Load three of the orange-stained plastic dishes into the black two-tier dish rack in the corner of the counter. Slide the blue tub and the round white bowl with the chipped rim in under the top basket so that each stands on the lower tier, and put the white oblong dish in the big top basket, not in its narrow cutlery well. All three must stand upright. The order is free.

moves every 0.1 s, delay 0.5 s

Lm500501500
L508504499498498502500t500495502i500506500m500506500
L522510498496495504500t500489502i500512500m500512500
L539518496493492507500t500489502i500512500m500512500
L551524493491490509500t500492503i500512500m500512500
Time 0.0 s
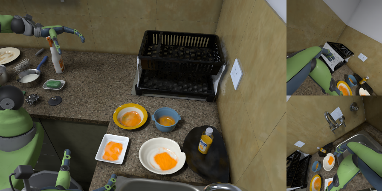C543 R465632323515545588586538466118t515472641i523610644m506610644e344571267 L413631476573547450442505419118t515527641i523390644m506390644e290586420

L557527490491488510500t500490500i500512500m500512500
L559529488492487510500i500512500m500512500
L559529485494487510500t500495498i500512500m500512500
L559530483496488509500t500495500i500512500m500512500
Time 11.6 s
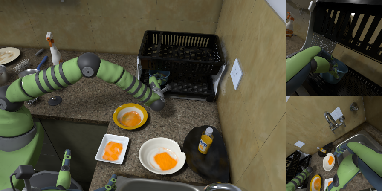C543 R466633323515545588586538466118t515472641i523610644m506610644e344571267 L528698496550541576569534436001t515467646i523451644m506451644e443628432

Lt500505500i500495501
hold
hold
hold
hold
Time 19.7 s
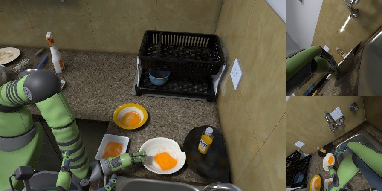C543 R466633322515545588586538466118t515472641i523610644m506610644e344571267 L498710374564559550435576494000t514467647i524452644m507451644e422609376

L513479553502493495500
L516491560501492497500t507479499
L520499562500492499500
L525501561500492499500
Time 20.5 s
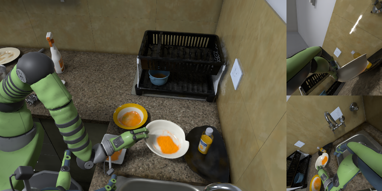C543 R466633323515545588586538466118t515472641i523610644m506610644e344571267 L503688393566547558447585492000t512468646i522457642m507451645e419598388

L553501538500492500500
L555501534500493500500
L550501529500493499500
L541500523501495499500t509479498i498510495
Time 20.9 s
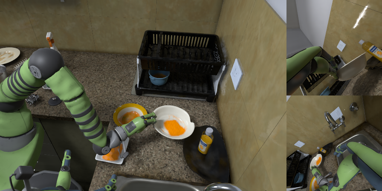C543 R466633323515545588586538466118t515472641i523610644m506610644e344571267 L514689413560547565449585486000t512468647i522457642m507451645e425602395

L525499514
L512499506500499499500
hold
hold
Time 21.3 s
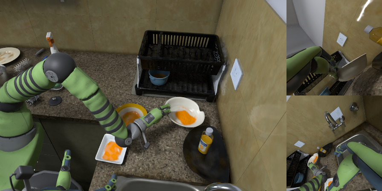C543 R466633323515545588586538466118t515472641i523610644m506610644e344571267 L532690427553547570450584481000t512468647i522457643m508451645e433611399

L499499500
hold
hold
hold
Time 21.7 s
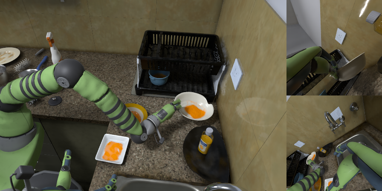C543 R466633323515545588586538466118t515472641i523610644m506610644e344571267 L540690432550547573451585480000t514468647i524457643m508451644e436615400

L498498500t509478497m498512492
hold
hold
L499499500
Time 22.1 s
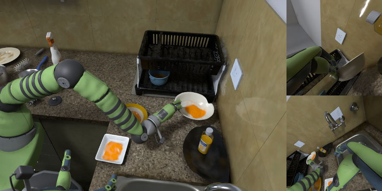C543 R466633323515545588586538466118t515472641i523610644m506610644e344571267 L540690432551547573451585479000t514468647i524457643m508452644e436615400

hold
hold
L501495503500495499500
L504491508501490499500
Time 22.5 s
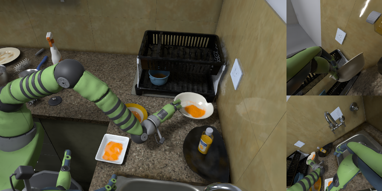C543 R466633323515545588586538466118t515472641i523610644m506610644e344571267 L540690432551547572451585479000t514468646i524457643m507452644e435615400

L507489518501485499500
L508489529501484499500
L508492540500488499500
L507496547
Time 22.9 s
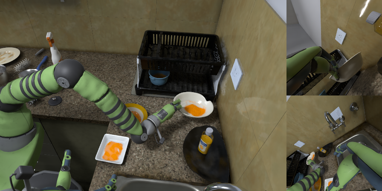C543 R466633323515545588586538466118t515472641i523610644m506610644e344571267 L540690432551547573451585479000t515468646i524456643m507452643e436615400

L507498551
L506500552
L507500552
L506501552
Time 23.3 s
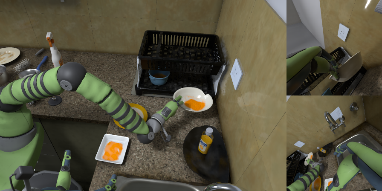C543 R466633323515545588586538466118t515472641i523610644m506610644e344571267 L542687437540546579455585473000t515468646i524456643m507452643e438618400

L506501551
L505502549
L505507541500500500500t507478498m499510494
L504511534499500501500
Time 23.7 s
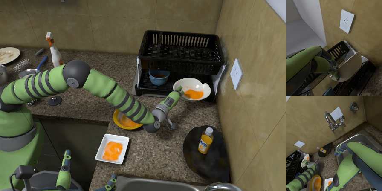C543 R466633323515545588586538466118t515472641i523610644m506610644e344571267 L544687454536546581457585471000t515468646i524456643m507452643e440620407

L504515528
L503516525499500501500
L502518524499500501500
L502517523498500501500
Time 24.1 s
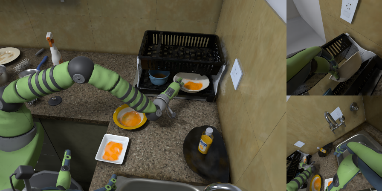C543 R466633323515545588586538466118t515472641i523610644m506610644e344571267 L546688472536546581457585471000t516468646i524456643m507453643e441622415

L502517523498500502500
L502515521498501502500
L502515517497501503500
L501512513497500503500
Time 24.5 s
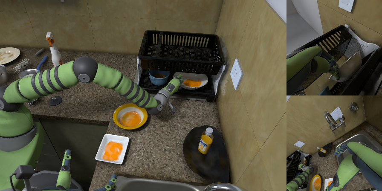C543 R466633323515545588586538466118t515472641i523610644m506610644e344571267 L548693484535548581456584469000t516468646i524456643m507453643e443627422

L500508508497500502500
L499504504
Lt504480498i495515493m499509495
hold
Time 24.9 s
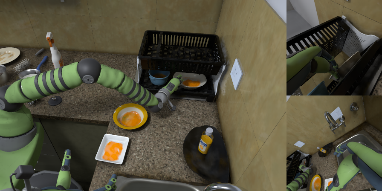C543 R466633323515545588586538466118t515472641i523610644m506610644e344571267 L549700491534550580453582468000t516468646i524456643m507453643e445631426

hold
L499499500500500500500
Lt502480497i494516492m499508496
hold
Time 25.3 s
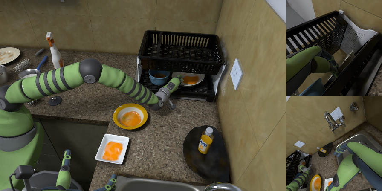C543 R466633323515545588586538466118t515472641i523610644m506610644e344571267 L549702494533553578452581466000t519467647i525453644m507453642e445632427

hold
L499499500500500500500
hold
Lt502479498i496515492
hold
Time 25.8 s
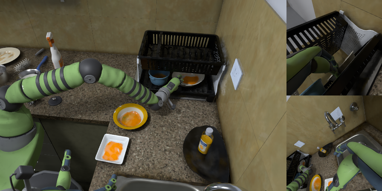C543 R466633323515545588586538466118t515472641i523610644m506610644e344571267 L549702494533553578452581466000t518467647i525454644m507453643e445632427

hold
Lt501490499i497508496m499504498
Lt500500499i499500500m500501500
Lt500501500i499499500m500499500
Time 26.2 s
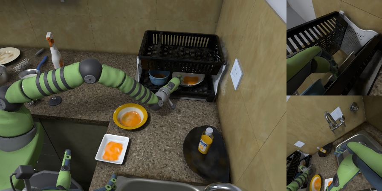C543 R466633323515545588586538466118t515472641i523610644m506610644e344571267 L549702494533552578452581467000t518467646i524454644m507453643e445632427

Lt500501500i500498500m500498500
Lt500501500i500498499m500498499
Lt500502500i500498499m500498499
Lt499509500i500489499m500491500
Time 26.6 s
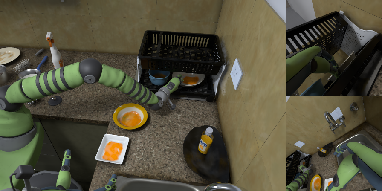C543 R466633323515545588586538466118t515472641i523610644m506610644e344571267 L549702494533552578452581467000t518468647i524454644m507453643e445632427

Lt499507500i499488499m500490500
Lt498504500i499493500m500493501
Li499499501m500499501
Li500502501
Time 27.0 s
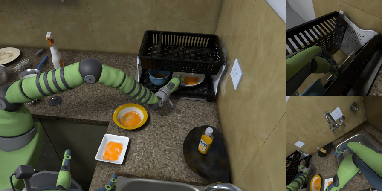C543 R466633323515545588586538466118t515472641i523610644m506610644e344571267 L549702494533553578452581466005t517470646i524450644m507450643e445632427

hold
hold
L491493492503501502500t500503500i500498500m499498500
L482487483507502504500
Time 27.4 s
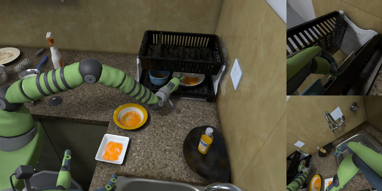C543 R466633323515545588586538466118t515472641i523610644m506610644e344571267 L549702494533553578452581466021t516476647i523440643m507441643e445632427

L475480474511503505500t500502500m500498500
L473478472513503504500
L473476471514503504500
L472477470513503504500
L467482464509504502500
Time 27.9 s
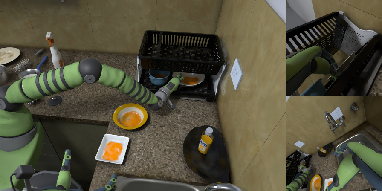C543 R466633323515545588586538466118t515472641i523610644m506610644e344571267 L548701493533552579451581468022t515478647i523440644m506441644e445631427

L461489459503504501500
L455496453498504499500
L452501451495504498500
L451504449493504498500
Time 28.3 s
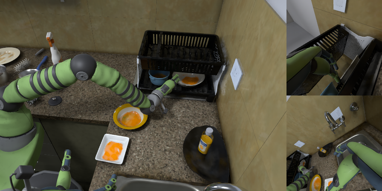C543 R466633323515545588586538466118t515472641i523610644m506610644e344571267 L538692482534540585444582484024t515479647i523439644m506439644e440620418

L451504449492504498500
L451504449492504498500
L451505449493503497500
L451505449493503497500
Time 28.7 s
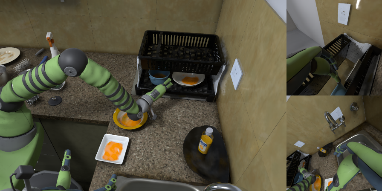C543 R466633323515545588586538466118t515472641i523610644m506610644e344571267 L525690466539539583444582488024t515479647i523439644m506439644e434610411

L451505449493503497500
L451505449492504498500
L451505449492504498500
L451505449492504498500
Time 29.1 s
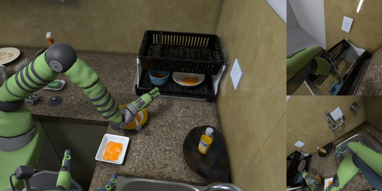C543 R466633323515545588586538466118t515472641i523610644m506610644e344571267 L511691450544544578445582484024t515479647i523439644m506439644e429603407

L451505449492504498500
L451505449493504498500
L451505449493503497500
L451505449493503497500
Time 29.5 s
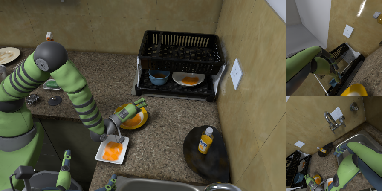C543 R466633323515545588586538466118t515472641i523610644m506610644e344571267 L493694429550550571447582480024t515479647i523439644m506439644e422598399

L451506449492503498500e478499460
L451506449492504498500e472499456
L451505449492504498500e462499449
L451505450493504498500e462501453
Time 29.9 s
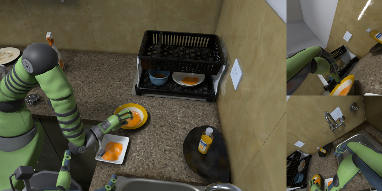C543 R466633323515545588586538466118t515472641i523610644m506610644e344571267 L477695411555554564449582475024t515479647i523439644m506439644e418596390

L452505450493504498500
L453505451493504498500
L457505455493503498500e461503466
L469503470495502499500e466501474
